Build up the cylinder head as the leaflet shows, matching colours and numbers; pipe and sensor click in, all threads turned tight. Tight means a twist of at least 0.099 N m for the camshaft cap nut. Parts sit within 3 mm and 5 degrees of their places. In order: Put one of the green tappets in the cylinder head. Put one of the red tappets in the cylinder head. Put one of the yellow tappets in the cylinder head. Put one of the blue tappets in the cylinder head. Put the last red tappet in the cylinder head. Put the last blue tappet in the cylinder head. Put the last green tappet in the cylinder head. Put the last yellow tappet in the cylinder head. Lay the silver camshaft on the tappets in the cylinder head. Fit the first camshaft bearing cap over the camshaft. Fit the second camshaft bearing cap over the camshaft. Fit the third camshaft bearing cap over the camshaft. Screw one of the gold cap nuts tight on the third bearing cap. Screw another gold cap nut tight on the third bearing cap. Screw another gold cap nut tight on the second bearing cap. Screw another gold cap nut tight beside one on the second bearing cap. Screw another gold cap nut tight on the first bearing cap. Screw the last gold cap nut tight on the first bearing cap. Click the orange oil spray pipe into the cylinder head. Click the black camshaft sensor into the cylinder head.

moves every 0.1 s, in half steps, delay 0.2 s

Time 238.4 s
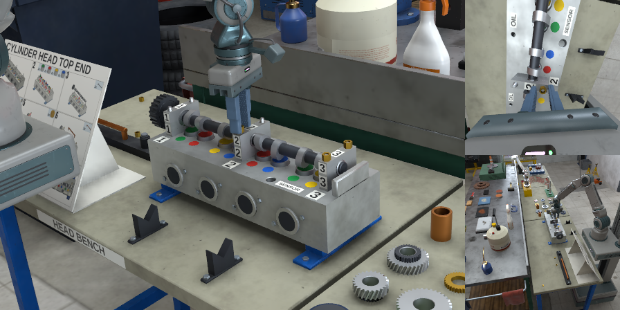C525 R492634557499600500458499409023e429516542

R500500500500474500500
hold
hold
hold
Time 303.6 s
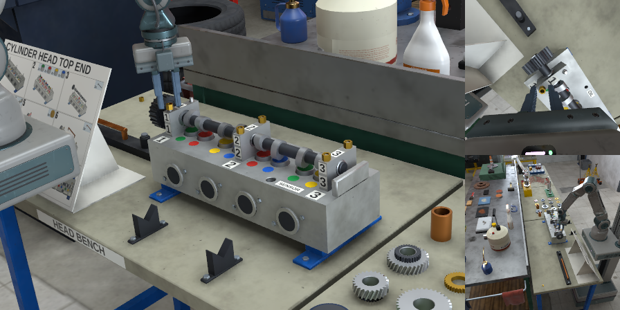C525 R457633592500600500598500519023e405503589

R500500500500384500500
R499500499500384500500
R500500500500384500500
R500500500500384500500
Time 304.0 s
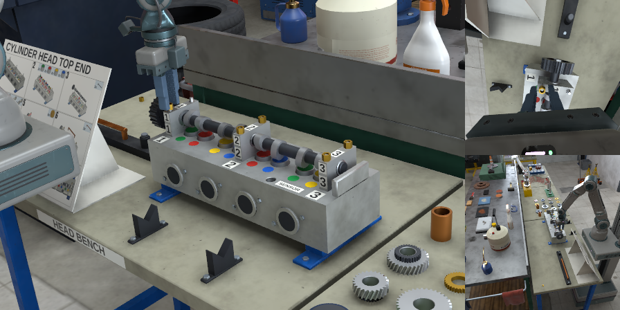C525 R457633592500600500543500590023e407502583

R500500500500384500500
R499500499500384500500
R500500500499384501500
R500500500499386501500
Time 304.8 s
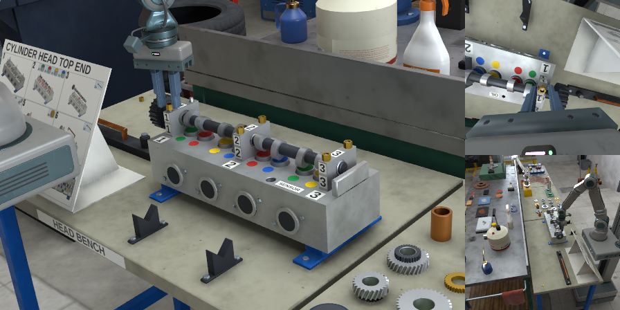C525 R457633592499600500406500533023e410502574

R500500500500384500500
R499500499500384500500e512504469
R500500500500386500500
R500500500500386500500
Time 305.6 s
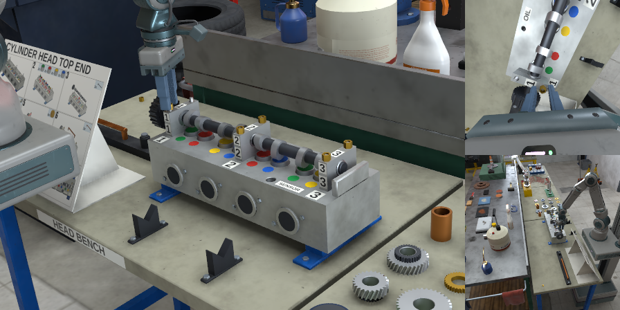C525 R457633592500600499477499403023e414503563

R500500500500454500500
hold
hold
R500500500501502501486
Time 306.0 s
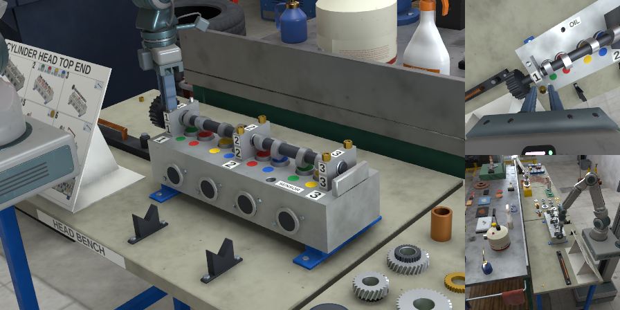C525 R457633592500600500538500408023e415504559

hold
R499500501500500500500
R499500501499500499495
R499500501500500500500
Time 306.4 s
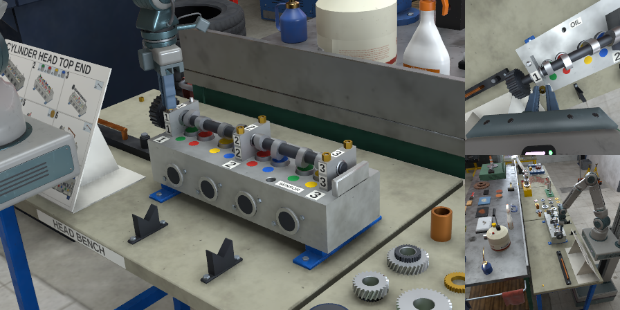C525 R457633592500600500538500408012e415505558

R499500501500500500504
R499500501500508500500
R499500501501546501500
R499500501501590501500
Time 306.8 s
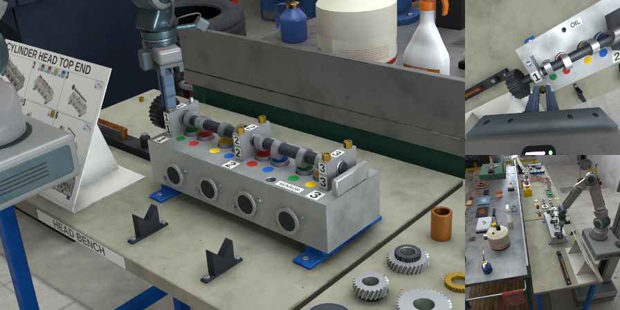C525 R457633592500600500538500408012e415505559

R499500501500612500500
R499500501500616500500
R499500501501616499500
R499500501501616499500
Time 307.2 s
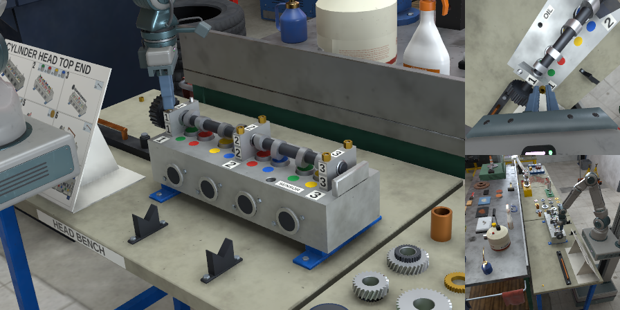C525 R457633592500600500486500401012e414504563

R500500500500616500500
R500500500501616501500
R500500500503616500500
R500500500501614499500
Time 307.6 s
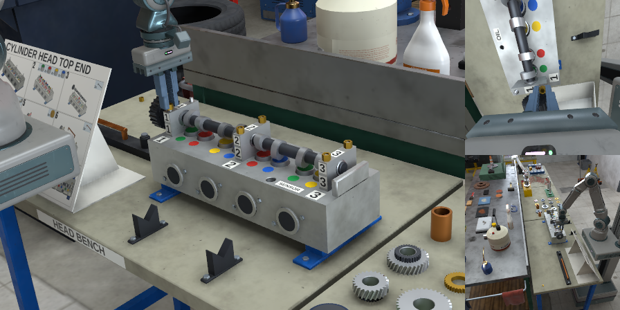C525 R457633592501600500424500436012e412503568

R500500500500614500500
R500500500500616500500
R500500500500616500500
R500500500500616500500
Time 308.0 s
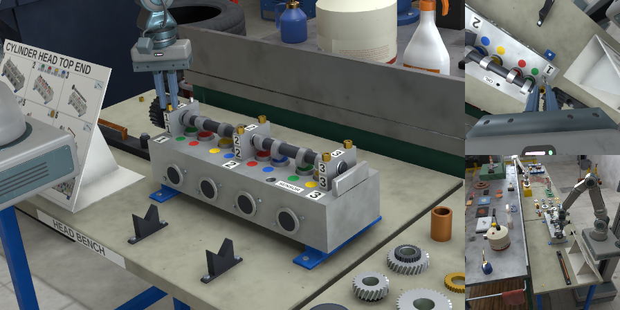C525 R457633592501600500401501513012e410502573

R500500500500616500500
R500500500501616499500
R500500500501616499500
R500500500501616499500
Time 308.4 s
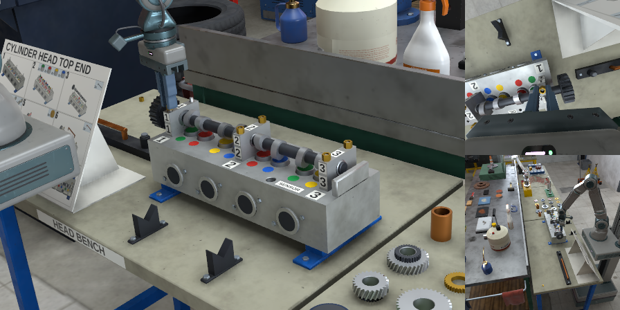C525 R457633592500600499453501588012e408502578

R500500500500616500500
R500500500500616500500
R499500499500616500500
R499500499501614499500
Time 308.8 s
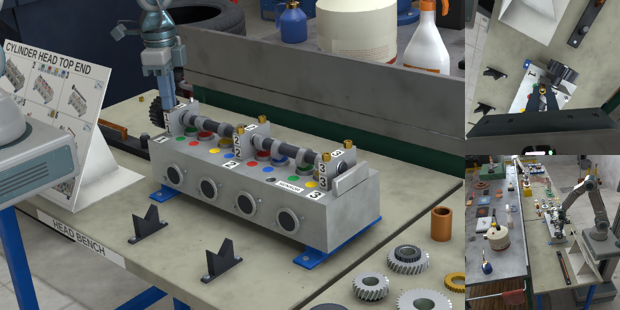C525 R457633592500600499534501594012e407502583

R499500499501614499500
R499500499500616500500
R499500499500616500500
R499500499500616500500
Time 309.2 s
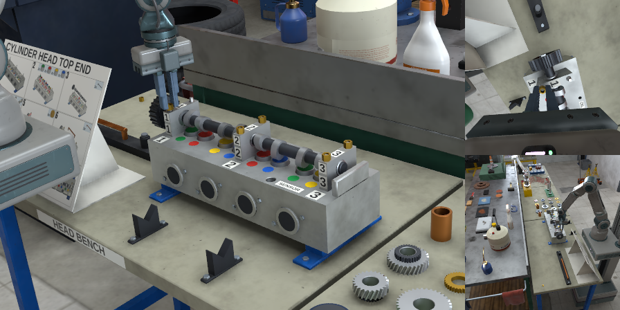C525 R457633592500600499592500538012e405503588

R499500499501616501500
R499500499500616500500
R500500500500616500500
R500500500500608500500
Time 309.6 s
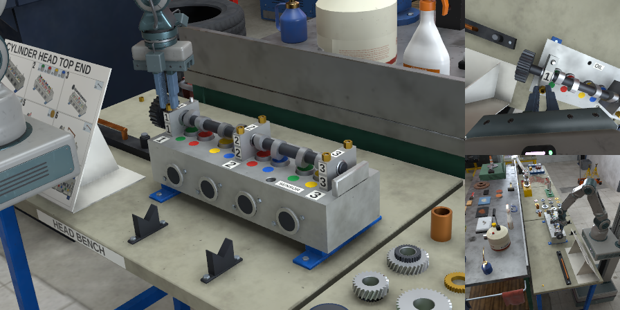C525 R457633592500600500590500456012e404504595

R500500500500568500500
R500500500500526500500
hold
hold
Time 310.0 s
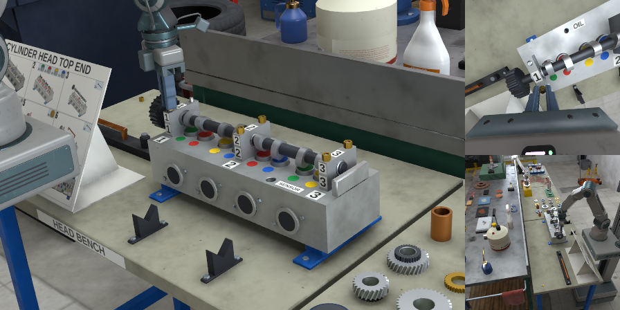C525 R457633592500600500540500408012e402506601

R500500500500500500511
hold
hold
hold
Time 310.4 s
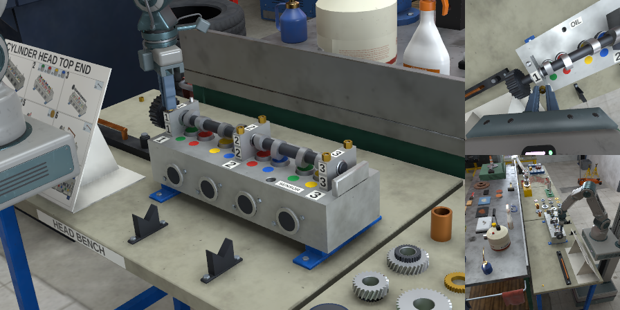C525 R457633592500600500538500407012e402506601

R499500499500492500500
R499500499500452500500
R500500500500410500500
R501500499500388500500
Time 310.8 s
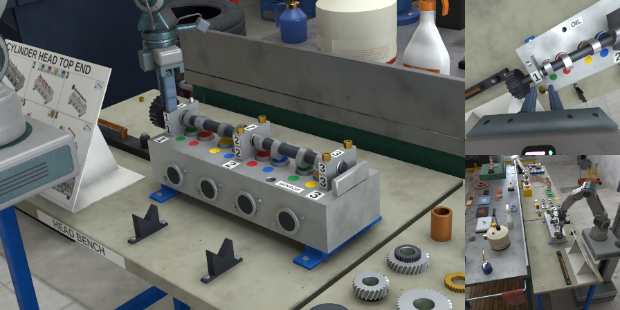C525 R457633592500600500540500408023e402506601

R501498499500386500500
R500498500500386500500
R499500501500384500500
R500500500500384500500
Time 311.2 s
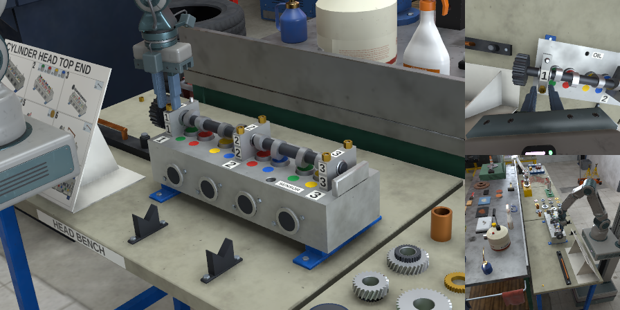C525 R457633592500600500586500448023e404504595

R500500500500384500500
R500500500500384500500
R500500500500384500500
R500500500500386500500
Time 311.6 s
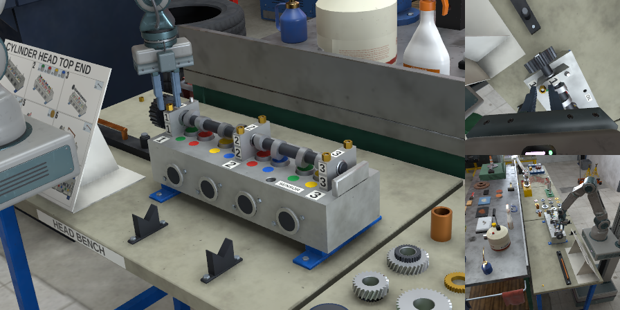C525 R457633592500600499592500539023e406503589

R500500500500386500500
R500500500500384500500
R500500500500384500500
R500500500500384500500
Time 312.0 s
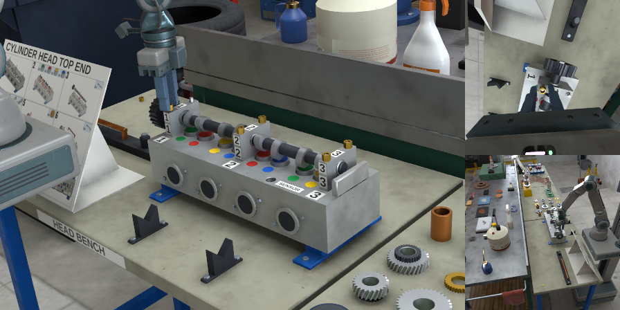C525 R457633592500600499533500594023e407502583

R500500500500384500500
R500500500500384500500
R500500500500386500500
R500500500500386500500
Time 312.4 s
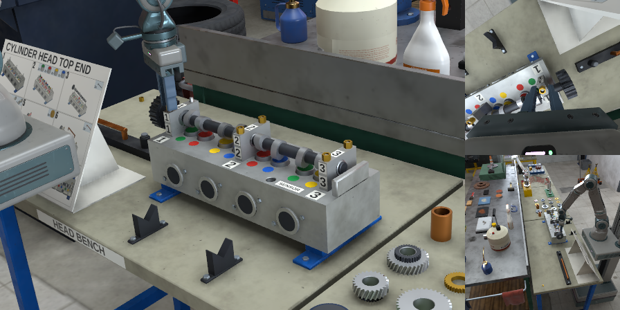C525 R457634592500600500452500587023e409502578

R500500500500384500500
R500500500500384500500
R500500500500384500500
R500500500500384500500e509502469
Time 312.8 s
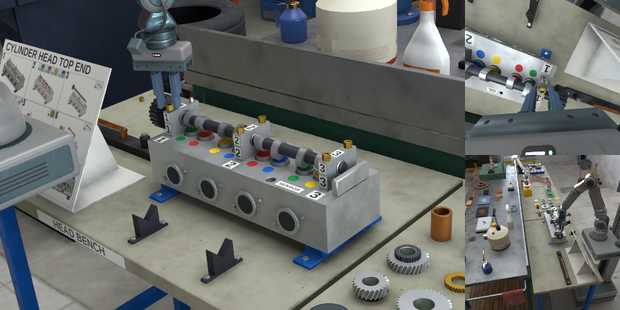C525 R457634592500600500403500523023e410502573

R499500499500384500500
R499500499500384500500
R499500501500386500500
R499500501500386500500
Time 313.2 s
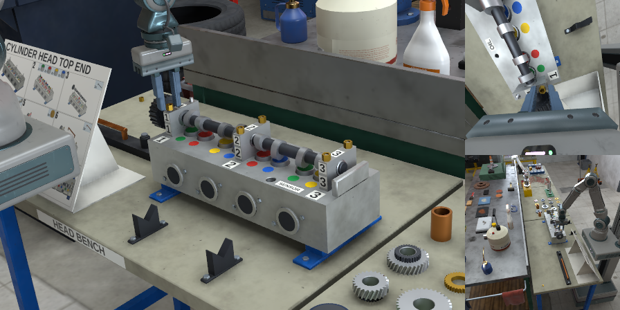C525 R457634592499600500412500452023e412503568

R500500500500384500500
R500500500500384500500
R500500500500392500500
R500500500501432501500
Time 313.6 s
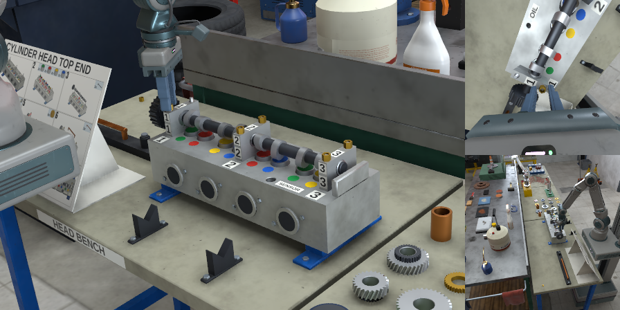C525 R457634592499600500488500401023e414504562

R500500500501474501500
hold
R500500500
R500500500501500499486
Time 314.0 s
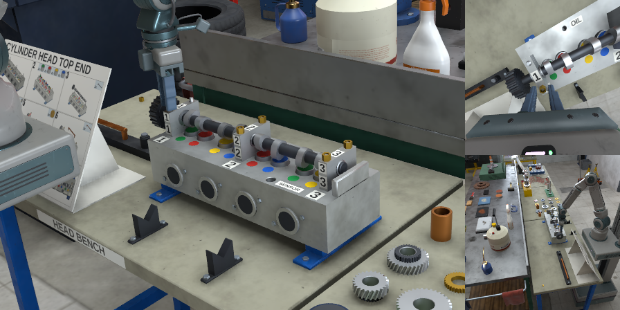C525 R457634592498600500538500407023e416505558

hold
R499500501500500500500
R500500500499500501495
R500500500500500500500
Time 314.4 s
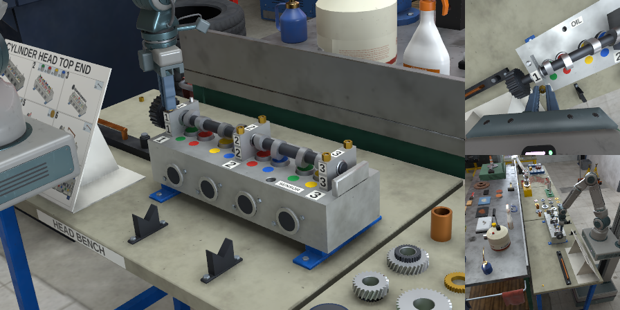C525 R457634592499600501539501408012e416505558

R500500500500500500504
R500500500500508500500
R500500500500548500500
R500500500499590499500
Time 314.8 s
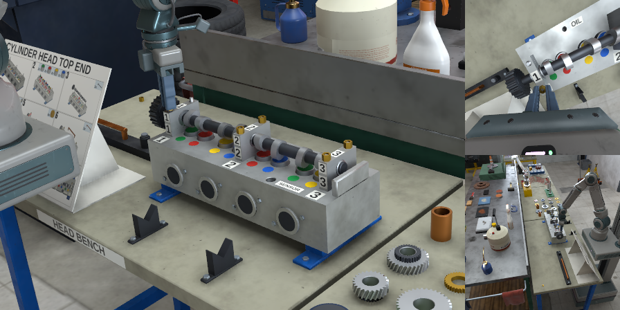C525 R457634592499600500539501408012e416505558

R500500500497610500500
R500500500499614501500
R500500500499616501500
R500500500497616500500
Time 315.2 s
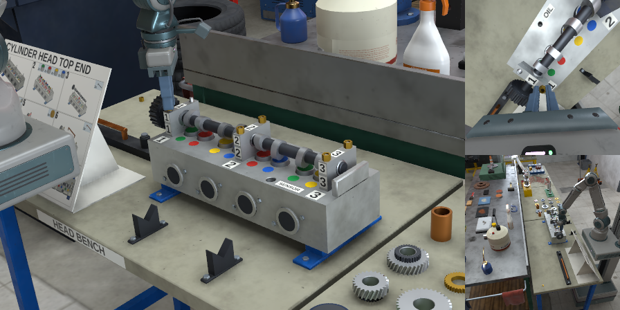C525 R457634592499600500487500401012e414504562

R499500499497616500500
R499500499497616500500
R499500499499616501500
R499500499499614501500
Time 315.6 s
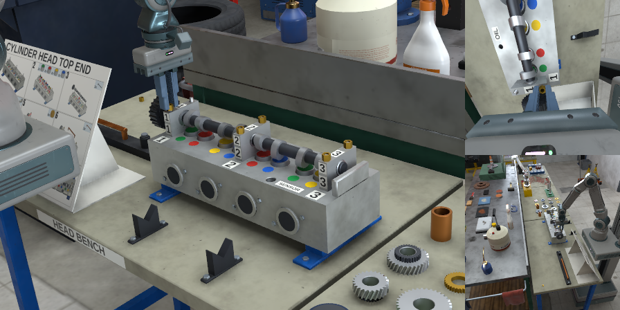C525 R457634592499600500417499444012e412503568

R499500499497614500500
R499500499497616500500
R499500499499616501500
R499500499500616500500
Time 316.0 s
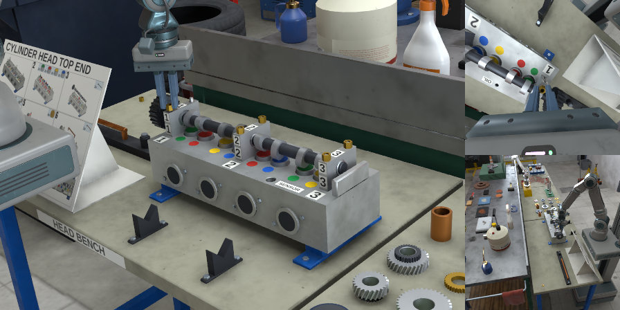C525 R457634592499600500403499523012e411503573

R499500499500616500500
R497500500500616500500
R497500500499614501500
R497500500499614501500
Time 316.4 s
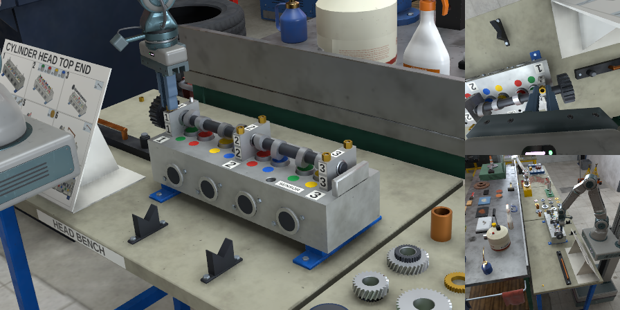C525 R457634592499600500453500588012e409503578

R497500500500616500500
R497500500500616500500
R497500500500616500500
R497500500500616500500
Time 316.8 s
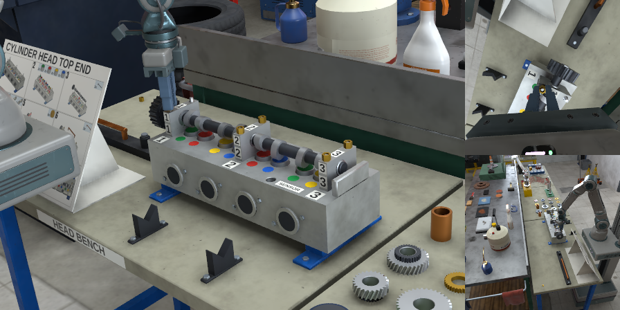C525 R457634592499600500534500594012e408503583

R499500501500616500500
R499500501500616500500
R499500501500614500500
R500500500500614500500
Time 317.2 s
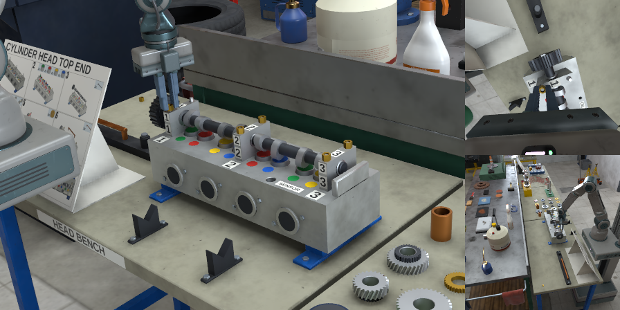C525 R457634592500600500588500547012e406503588

R500500500500616500500
R500500500500616500500
R500500500500616500500
R500500500500608500500
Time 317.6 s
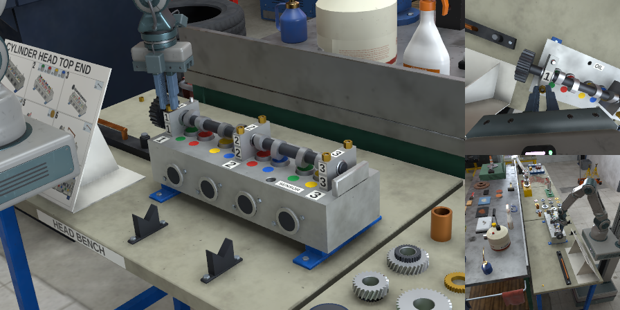C525 R457634592500600500590500457012e404504594

R501500501500568500500
R501500501500526500500
hold
hold
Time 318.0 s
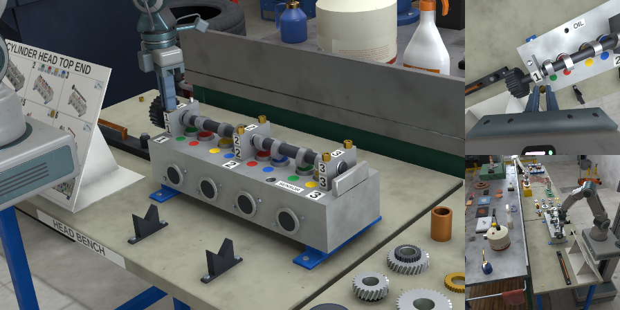C525 R457634592500600500540500408012e402506601

R501500499500498500511
hold
R500500500
hold
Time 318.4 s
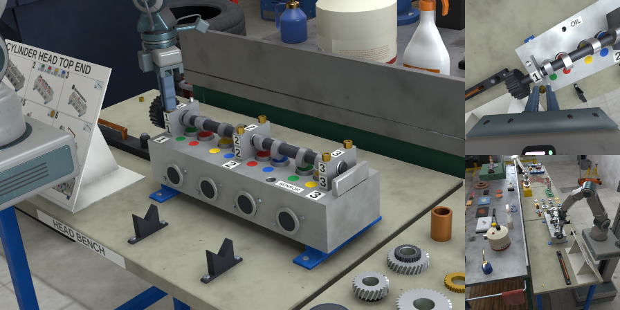C525 R457634592500600500538500407023e402506601

R499500501500492500500
R500500500500454500500
R500500500500412500500
R501500499500388500500
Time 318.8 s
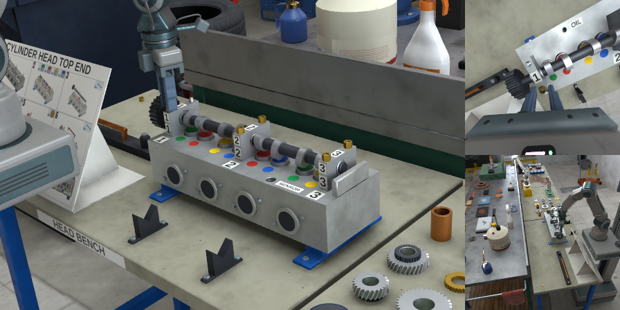C525 R457634592500600500539500408023e402506601

R500500500500384500500
R500500500500384500500
R500500500500384500500
R500498500500384500500
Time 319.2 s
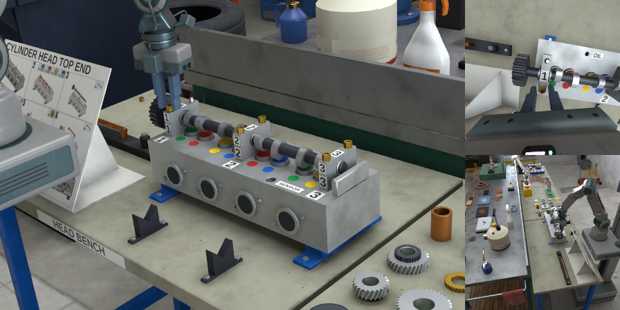C525 R457634592500600500591500458023e404505594

R500500500500384500500
R500500500500386500500
R499500499500386500500
R500500500500384500500
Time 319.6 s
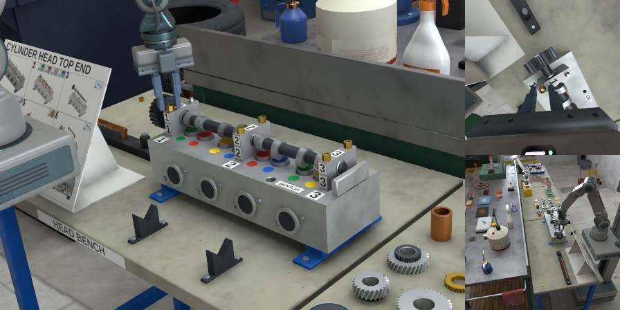C525 R457634592500600500592500539023e406503588

R500500500500384500500
R500500500499384501500
R499500499499384501500
R500500500500384500500
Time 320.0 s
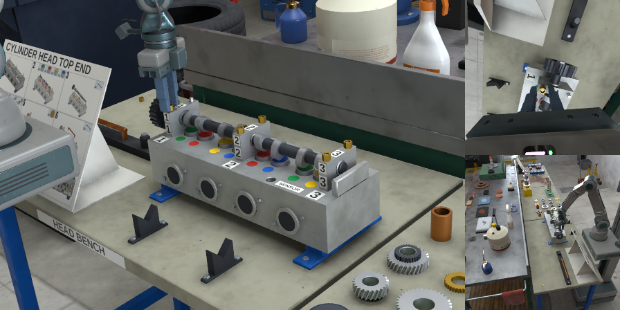C525 R457634592500600500533500595023e407503583

R500500500501386501500
R500500500500386500500
R500500500500384500500
R500498500500384500500
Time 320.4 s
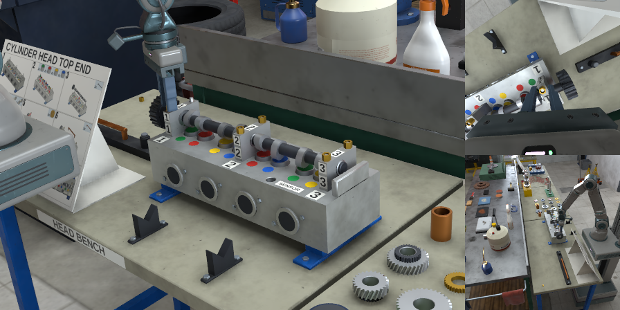C525 R457634592499600500452500588023e409503578

R500500500500384500500e511500471
R500500500500384500500
R499500499500386500500
R499500501500386500500
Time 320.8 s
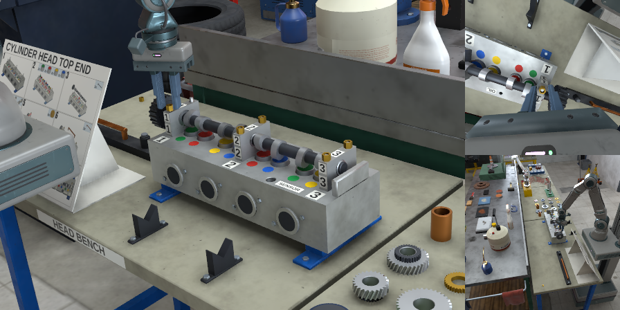C525 R457634592500600499403500522023e411503573

R499500501500384500500
R500500500500384500500
R500500500500384500500
R500500500500384500500
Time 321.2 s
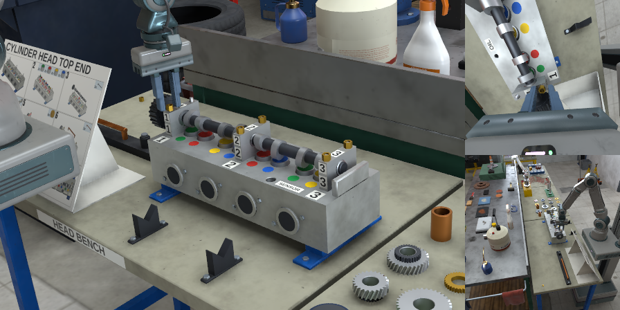C525 R457634592500600499418500443023e412503568

R500500500500386500500
R500500500500386500500
R500502500500392500500
R500500500500430500500
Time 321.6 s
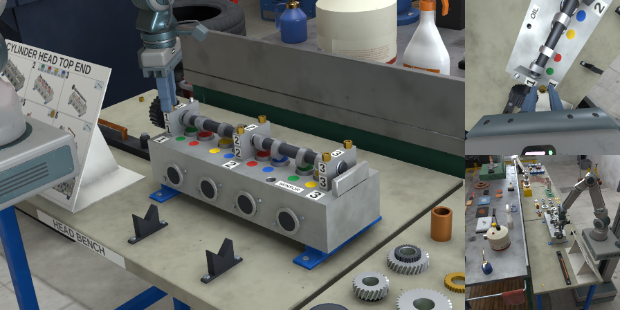C525 R457634592500600500488500401023e414504562

R500500500
hold
hold
R500500500500500500486
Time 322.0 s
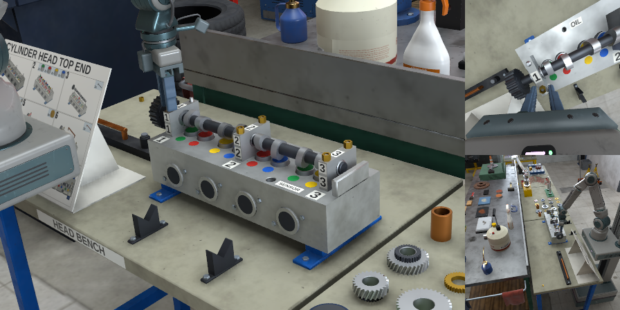C525 R457634592500600500539500408023e416505558

hold
hold
R500500500500500500495
hold
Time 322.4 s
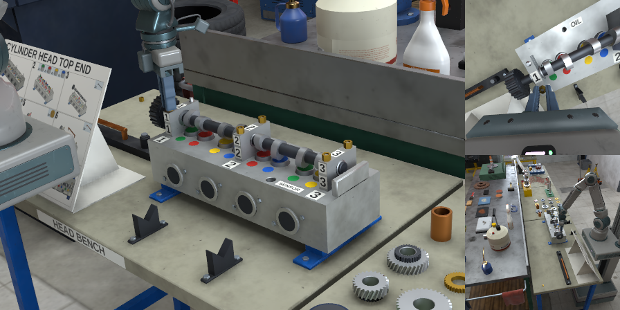C525 R457634592500600500539500408012e416505558

R500500500500500500504
R500500500500508500500
R500500500501548501500
R500500500501590501500
R500500500500610500500
R500500500500614500500
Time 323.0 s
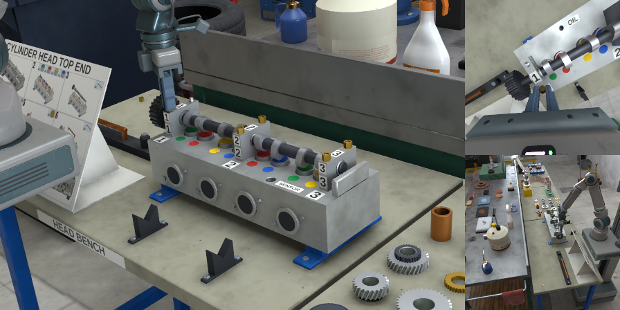C525 R457634592500600500526500403012e416505559

R500500500500616500500
R500500500500616500500
R500500500500616500500
R500500500500616500500
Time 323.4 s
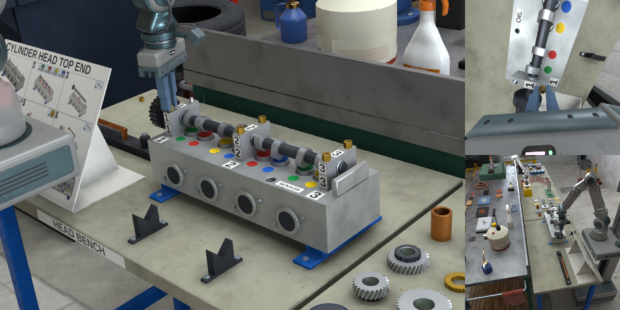C525 R457634592500600500447500415012e413503565

R501500499500616500500
R501500499500614500500
R501500499500614500500
R500500500500616500500
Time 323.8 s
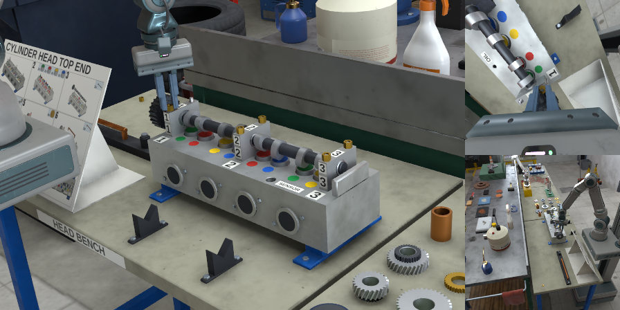C525 R457634592500600500404500472012e412503571

R499500499500616500500
R499500499500616500500
R499500499500616500500
R499500499500616500500
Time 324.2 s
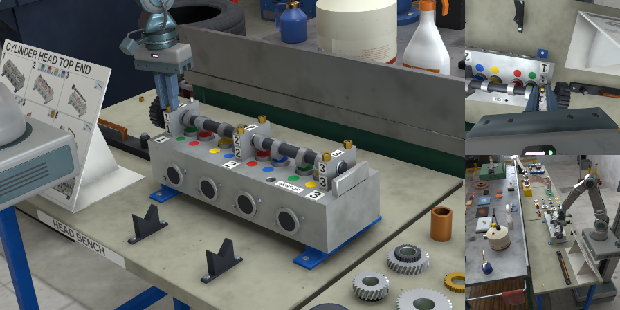C525 R457634592500600500421500561012e410502576

R499500499500616500500
R499500499500614500500
R499500499500614500500
R500500500500616500500
